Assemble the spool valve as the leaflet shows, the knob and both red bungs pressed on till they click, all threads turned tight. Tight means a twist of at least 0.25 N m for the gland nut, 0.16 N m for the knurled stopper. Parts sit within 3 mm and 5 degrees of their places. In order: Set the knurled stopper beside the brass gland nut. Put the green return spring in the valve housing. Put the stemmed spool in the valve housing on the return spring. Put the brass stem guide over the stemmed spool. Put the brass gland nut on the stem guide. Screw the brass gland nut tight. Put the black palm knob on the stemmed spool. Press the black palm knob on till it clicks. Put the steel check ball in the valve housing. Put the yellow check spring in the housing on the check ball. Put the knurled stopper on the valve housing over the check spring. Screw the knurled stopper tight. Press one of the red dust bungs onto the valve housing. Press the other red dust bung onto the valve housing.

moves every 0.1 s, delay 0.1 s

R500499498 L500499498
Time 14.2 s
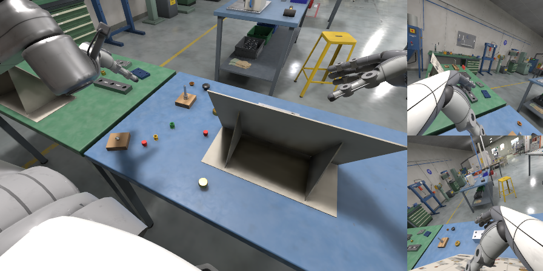C547 R570554340425557534548512587104t509490633i525612635m507613635r489613631e628590255 L441565376535566567579518441104t509510633i525388635m506387635r489387631e364559304 E533548

R500497498 L500496498
R500490498e500491501 L500489499e501489502
R501481499e500483501 L501480499e501481502
R501476498e500478501 L501476498e501477502
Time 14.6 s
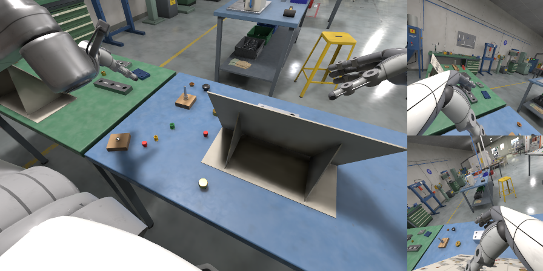C548 R570553340425557534548512587104t509490633i525612635m507613635r489613631e628589255 L441564376535566567579518441104t509510633i525388635m506387635r489387631e364558304 E533548

R500476498e500478501 L500476498e501478502
R500479498e499480500 L500479498e500479501
R500487499e499486498 L500486498e500482499
R500495499
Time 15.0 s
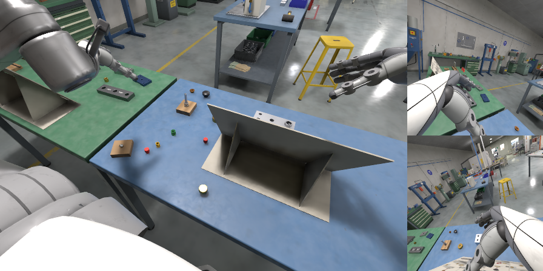C547 R570554340425557534548512587104t509490633i525612635m507613635r489613631e628590255 L441564376535566567579517441104t509510633i525388635m506387635r489387631e364558304 E533548

hold
hold
hold
hold
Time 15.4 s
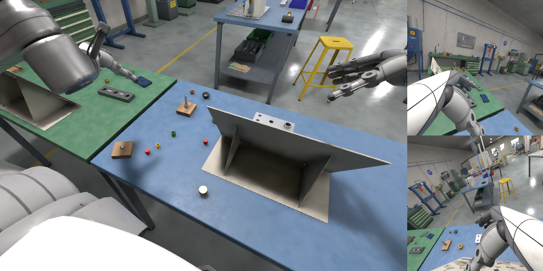C547 R570554340425557534548512587104t509490633i525612635m507613635r489613631e628590255 L441565376535566567579517441104t509510633i525388635m506387635r489387631e364558304 E533548

B499501500
B494505501
B485512503
B477518505
B469524507
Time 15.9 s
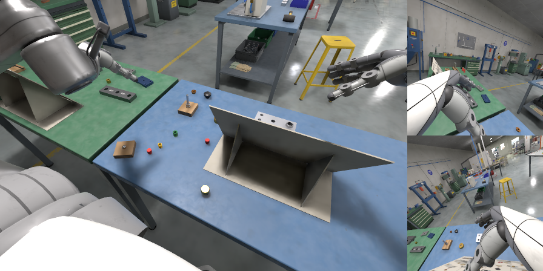C548 R569554339425556534548512587104t509490633i525612635m507613635r489613631e624590254 L441564376535566567579518441104t509510633i525388635m506387635r489387631e360559302 E533548

B462530508
B457534508
B453537510
B449540511
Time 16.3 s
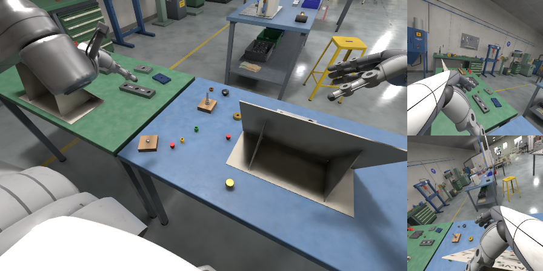C548 R570554340425557534548512587104t509490633i525612635m507613635r489613631e624590254 L441564376535566567579518441104t509510633i525388635m506387635r489387631e360559301 E533548

R500499498 B448541511
B449540510
B450539510
B454536510
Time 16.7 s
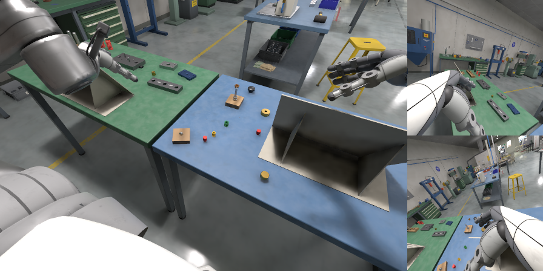C547 R570554340425557534548512587104t509490633i525612635m507613635r489613631e625590254 L441565376536566567579517441104t509510633i525388635m506387635r489387631e361558302 E533548

B458533509
B464528507
B471522506
B479516505
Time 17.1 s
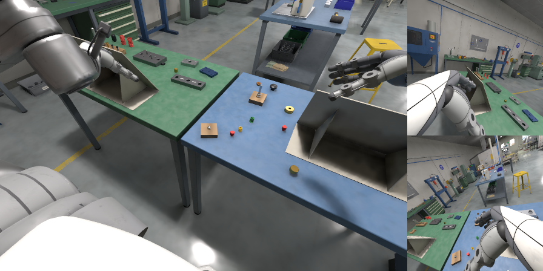C547 R571554340425557534548512587104t509490633i525612635m507613635r489613631e627590255 L442564376536566567579517441104t509510633i525388635m506387635r489387631e363558303 E533548

B488510503
hold
hold
hold
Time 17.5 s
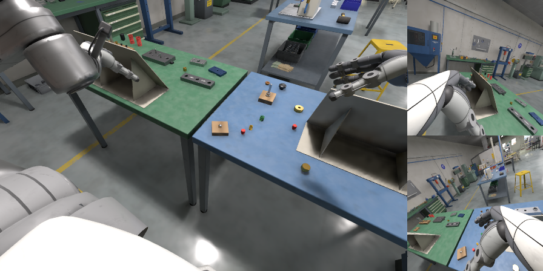C547 R571554340425557534548512587104t509490633i525612635m507613635r489613631e629590255 L442564376536566567579518441104t509510633i525388635m506387635r489387631e365558305 E533548

hold
L497499497
hold
hold
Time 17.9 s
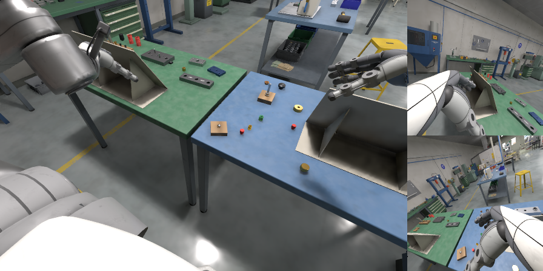C547 R570554340425557534548512587104t509490633i525612635m507613635r489613631e628590255 L441564376535566567579517441104t509510633i525388635m506387635r489387631e364559304 E533548

hold
hold
hold
hold
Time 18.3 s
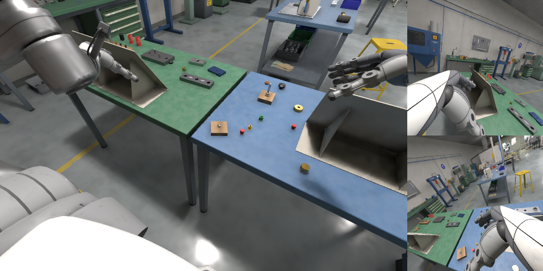C547 R570554340425557534548512587104t509490633i525612635m507613635r489613631e628590255 L441564376535566567579518441104t509510633i525388635m506387635r489387631e364558304 E533548

R497499497500499502500
R492498496500498505500e500502499
R486497494499497509500e501502497
R479496490499495514500e500504496
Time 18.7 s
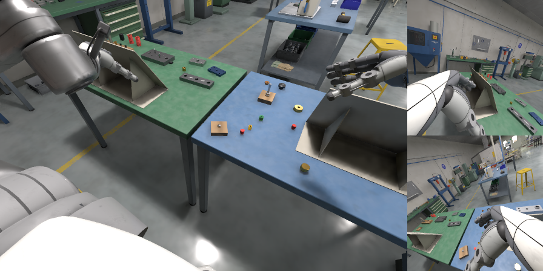C547 R567553339421553532546515588104t509490633i525612635m507613635r489613631e628590254 L441564376535566567579517441104t509510633i525388635m506387635r489387631e364558304 E533548

R473494487498493519500e499507495
R470491483496491524500e499508494
R468487480493490529500e499509492
R469482477490490534500e499511490
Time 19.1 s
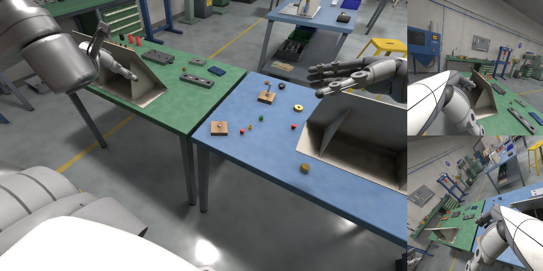C547 R554549333406527520528531591104t509490633i525612635m507613635r489613631e628593251 L441564376535566567579518441104t509510633i525388635m506387635r489387631e364558304 E533548

R473477476486490538500e498512490
R480473476482489542500e498513489
R488468479478489546500e499513488
R499465484474489548500e499512488
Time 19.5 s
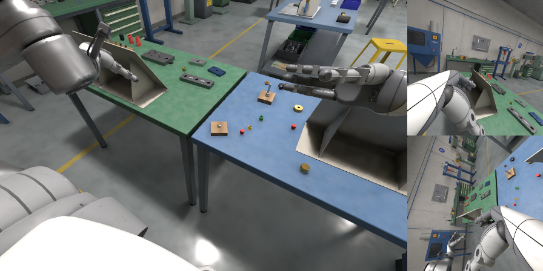C547 R543537323404473506488557581104t509490633i525612635m506613635r489613631e628598247 L441565376535566567579517441104t509510633i525388635m506387635r489387631e364558304 E533548

R511465491470489549500e499511488
R522468501468490549500e500510488
R530475511466491548500e500508489
R536485521463492546500e501506489
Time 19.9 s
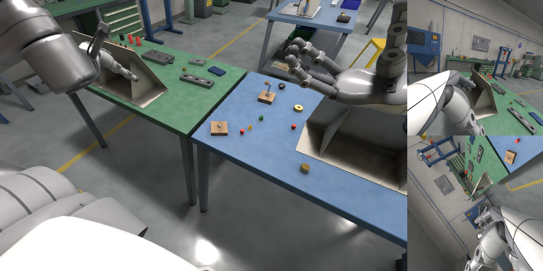C547 R550520322444420520433559546104t509490633i525612635m506613635r489613631e629600241 L441564376535566567579518441104t509510633i525388635m506387635r489387631e364558304 E533548

R539499530460494545500e502504489
R538515536458495543500e503503489
R534532539456497541500e503502490
R529549539454498538500e504501490
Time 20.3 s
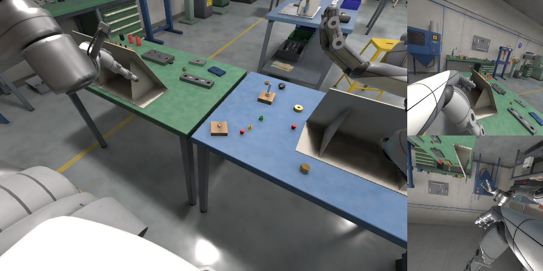C547 R567521336488422562405526515104t509490633i525612635m506613635r489613631e631601238 L441565376535566567579518441104t509510633i525388635m506387635r489387631e364558304 E533548

R524566535452500535500e505499489
R517579527450502531500e505498490
R512587517450504527500e505496491
R507592504450505523500e507494491
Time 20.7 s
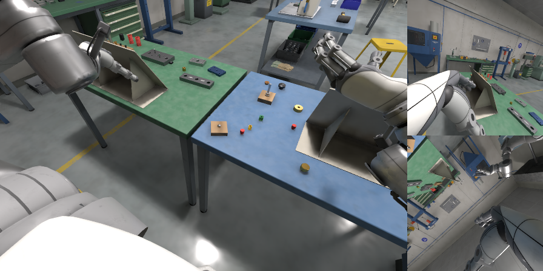C547 R579556354516493599404478514104t509490633i525612635m506613635r489613631e633600232 L441564376535566567579518441104t509510633i525388635m506387635r489387631e364558304 E533548

R505590490451506519500e507493492
R503582478454506514500e507492494
R501571471459505509500e507491496
R500559467464504506500e506491497
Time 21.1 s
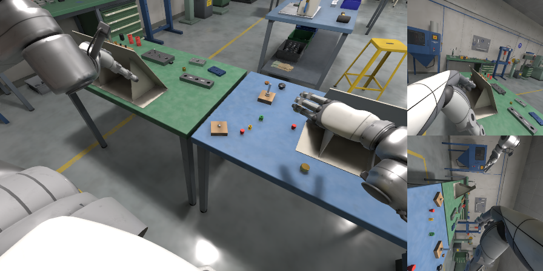C547 R581597349517562577413473541104t509490633i525612635m506613635r489613631e635599228 L441564376535566567579518441104t509510633i525388635m506387635r489387631e364558304 E533548

R500548466468504505500e505492498
R500537468473504503500e504493499
R500528471479503502500e503494500
R500519477484501501500e503496500
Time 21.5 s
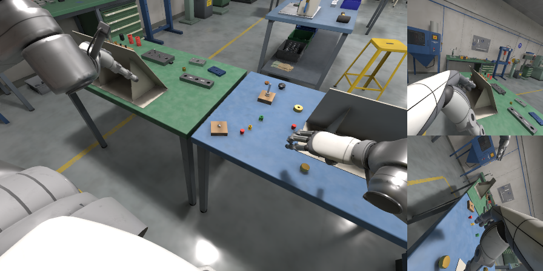C547 R580619333516589542417489555104t509490633i525612635m506613635r489613631e637597227 L441565376535566567579518441104t509510633i525388635m506387635r489387631e364558304 E533548

R500512484489501500500
R500505491494501500500
hold
hold
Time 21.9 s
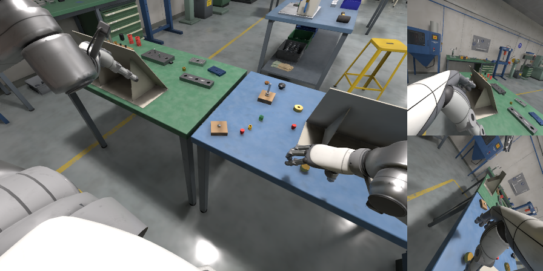C547 R580623327516594529418497557104t509490633i525612635m506613635r489613631e637596227 L441564376535566567579518441104t509510633i525388635m506387635r489387631e364558304 E533548

R501499499
hold
hold
R501499498
hold
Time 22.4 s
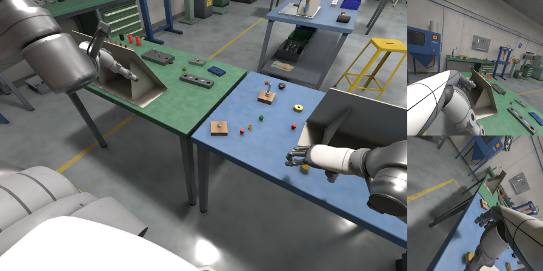C547 R581623327516595528418497557104t509490633i525612635m506613635r489613631e637596226 L441564376535566567579518441104t509510633i525388635m506387635r489387631e364558304 E533548

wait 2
R500499499i499500500m500497500
Ri497500500m499479497r499486501
Ri494500500m499449481r499458493
Ri493500500m500441454r500435465
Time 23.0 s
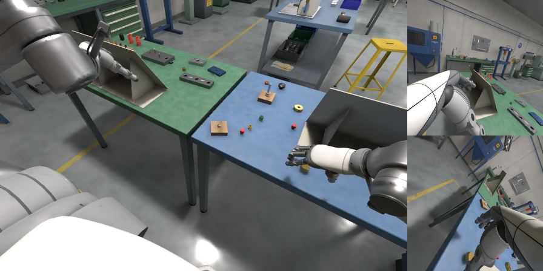C547 R581623327516595528418497557094t509490633i522612635m506588631r488595632e637596226 L441564376535566567579518441104t509510633i525388635m506387635r489387631e364558304 E533548

Rm501459451r501448445
Rm501485466r502474453
hold
Rm500500496r501499493
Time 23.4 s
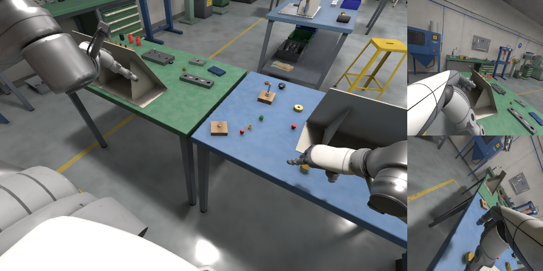C547 R581623327516595528418497557073t509490633i517611635m506547582r489543577e637596226 L441564376535566567579518441104t509510633i525388635m506387635r489387631e364558304 E533548

Rt500503501i499499500r500500495
R505502507t501506501i499496501r500501496
R512506518t501509500i499493500
R517512526t502510500i500492500
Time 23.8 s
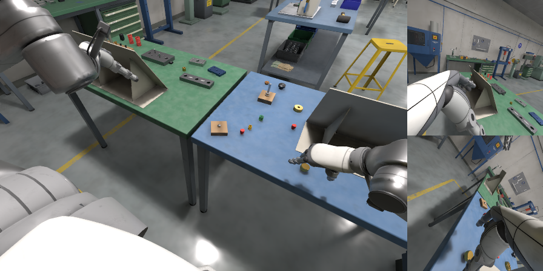C547 R583625331516595528418497557064t510496634i516605636m506547580r489544572e637595229 L441564376535566567579518441104t509510633i525388635m506387635r489387631e364558304 E533548

R520517530t501510500i500493499
R516517524t501510500i500493499
R509515512t502510500i500492500
R504509503t501510500i500490500
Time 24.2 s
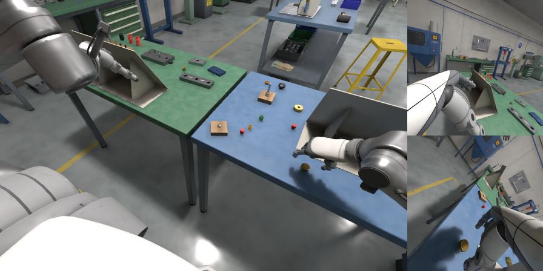C548 R589632341516595528418497557046t512508634i516595635m506547580r489544571e635596234 L441564376535566567579518441104t509510633i525388635m506387635r489387631e364558303 E533548

R501503500t500504500i500495500
R500500499t500503500i500496500
Rt500505500i501494500m500500499r500500499
Rt500498500i500499500m500499500r500499500
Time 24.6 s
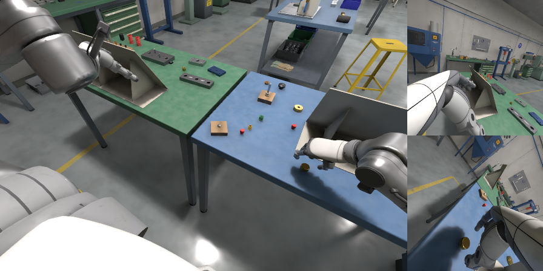C547 R590633341516595528418497557037t513514634i516587636m506547580r489544571e635596234 L441564376535566567579518441104t509510633i525388635m506387635r489387631e364558304 E533548

Rt500501500i500499500
Rt500499500i500502500
Rt500501500
Rm500501500r500501500
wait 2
R500508499t500501500i500498500
R499516500t501503500i500495500
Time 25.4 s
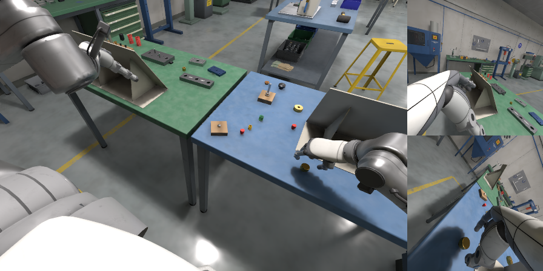C547 R590634342516594529418497557036t513515634i517587635m506547580r489544571e634597234 L441564376535566567579518441104t509510633i525388635m506387635r489387631e364558304 E533548

R500517500
R501513500t501503500i500495500
R500507499t501503500i500495500
Ri499495500
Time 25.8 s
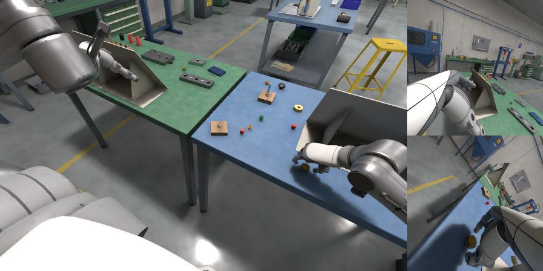C547 R590641342516595528418497557030t513518634i517582636m506547580r489544571e633600233 L441564376535566567579518441104t509510633i525388635m506387635r489387631e364558304 E533548

Rt500503500i499495500
Rt501504500i500495500
Rt501504500i500494500
Rt501504500i500494500
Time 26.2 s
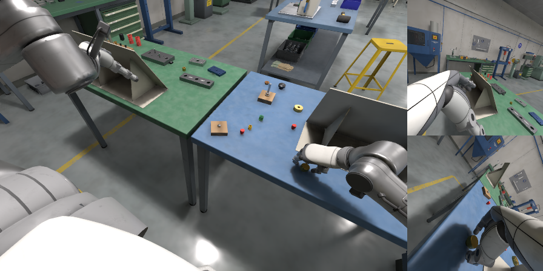C547 R590641342516595528418497557023t514522634i516576636m506547580r489544571e633600233 L441564376535566567579518441104t509510633i525388635m506387635r489387631e364558304 E533548

Rt501504500i500494500
Rt501504500i500494500
Rt500504500i500494500
Rt501504500i501494500
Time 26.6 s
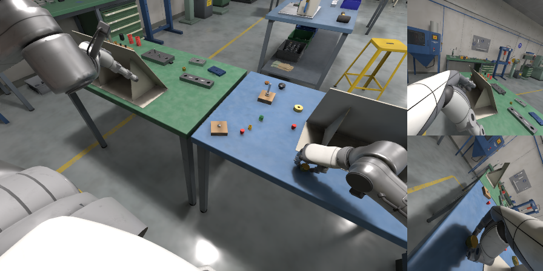C547 R590641342516595528418497557016t515526634i516569636m506547580r489544571e633600233 L441564376535566567579518441104t509510633i525388635m506387635r489387631e364558304 E533548

Rt500501500i500497499
Rt500506499i501492498m500500499r500500499
Rt501512497i502486495m500500496r500500497
Rt502517496i503484495
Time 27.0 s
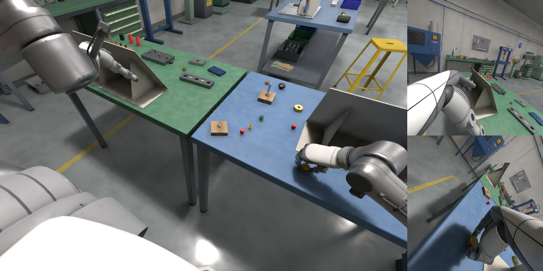C547 R590641342516595528418497557014t515527634i517567636m507548580r489544571e633600233 L441564376535566567579518441104t509510633i525388635m506387635r489387631e364558304 E533548

Rt501516496m500500497r500500497
Rt501517496i502484495m500500497r500500497
R500497499t502517496m500500497r500500497
R500484499t502517496m500500497r500500497
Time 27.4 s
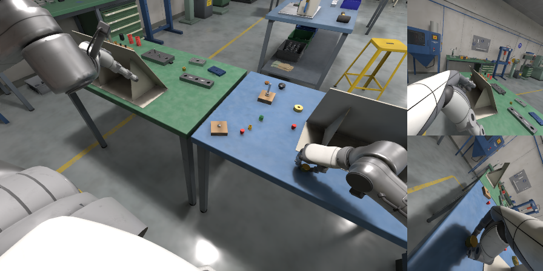C547 R590641342516595528418497557013t515528634i517566636m507548575r489544567e633600233 L441564376535566567579518441104t509510633i525388635m506387635r489387631e364558304 E533548

R500469498t502517496m500500497r500501497
R498457496t502517496m500500497r500501497
R497450494t502517496m500500497r500501497
R495447492t502517496m500500497r500501497
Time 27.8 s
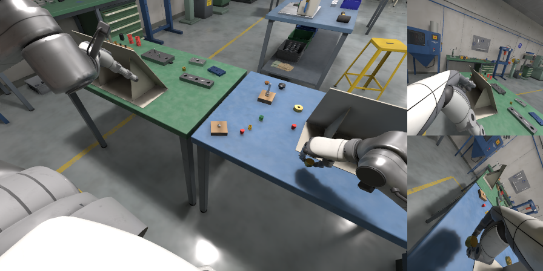C547 R589626341516594529418497557013t515528634i517566636m507548572r489545563e637592235 L441564376535566567579518441104t509510633i525388635m506387635r489387631e364558304 E533548

R494447491t502517496m500500497
R493448490t502517496m500501497r500501499
R493448490t502517496
R493448490t502517495
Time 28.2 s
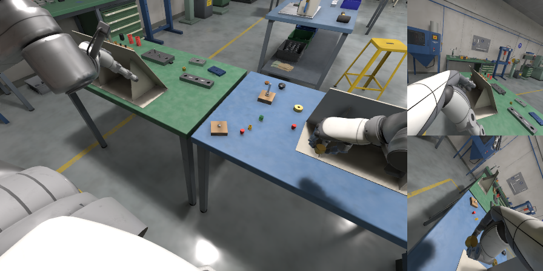C547 R586604338516594529418497557013t515528634i517566636m507549568r489546561e641580238 L441564376535566567579518441104t509510633i525388635m506387635r489387631e364558304 E533548

R493448490t502517495
R493447490t502517496
R493447490t502516496
R493449489t502516496
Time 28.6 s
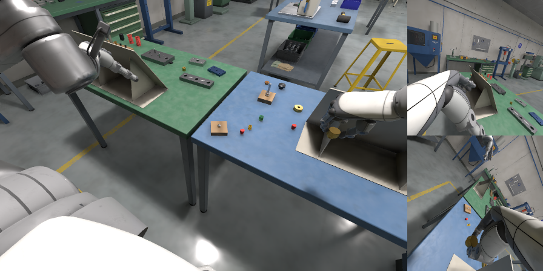C547 R583581334516594529418497557013t515528634i517566636m507549568r489546561e643566241 L441564376535566567579518441104t509510633i525388635m506387635r489387631e364558304 E533548

R494452490t502517496
R496464493t502517496
R497477495t502517496
R499488497t502517496
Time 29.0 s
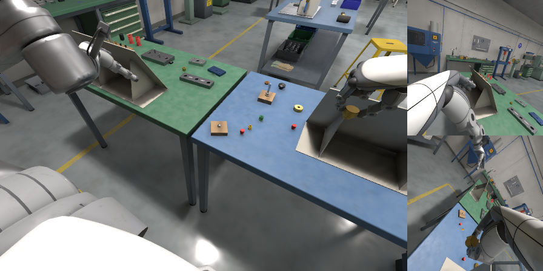C547 R581564331516594529418497557013t515528634i517566636m507549568r489546561e644556244 L441564376535566567579518441104t509510633i525388635m506387635r489387631e364558304 E533548

R500495498t502517496
Rt502517496
Rt502517496
Rt502517496
Rt502517496
Rt502517495
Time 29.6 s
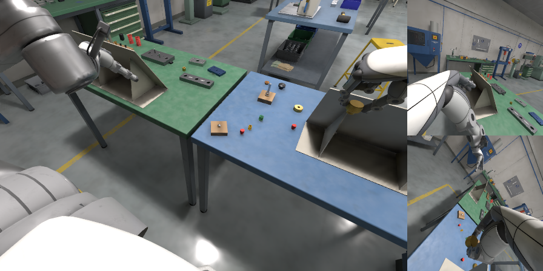C547 R580562330516595528418497557013t515528634i517566636m507549568r489546561e643555244 L441564376535566567579518441104t509510633i525388635m506387635r489387631e364558304 E533548

Rt501517495 B500502500
Rt501517496 B500504500
Rt501516496 B500507500
Rt501516496 B500511500
Rt501517496 B500514500
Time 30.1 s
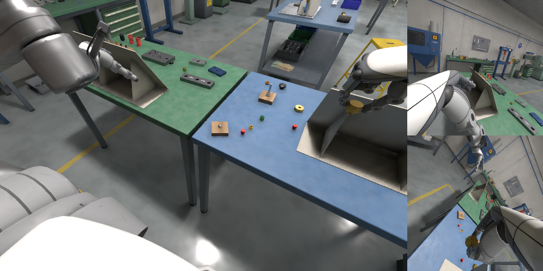C547 R580562330516595529418496557013t515528634i517566636m507549568r489546561e642555245 L441564376535566567579518441104t509510633i525388635m506387635r489387631e363558304 E533548

Rt501517496 B500517500
Rt501517496 B500520500
Rt501517496 B500522500
Rt501517496 B501525500
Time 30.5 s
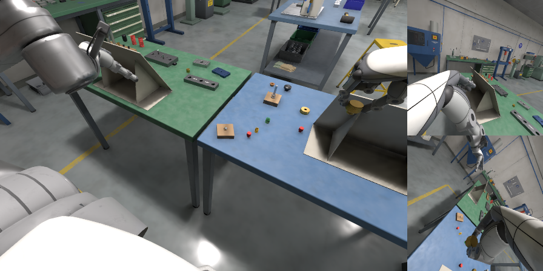C547 R580562330516595529418497557013t515528634i517566636m507549568r489546561e642555245 L441564376535566567579518441104t509510633i525388635m506387635r489387631e362558304 E533548

Rt501517496 B501528500
Rt501517495 B500531500
Rt501517495 B500534500
R499498498t501517495 B501537500
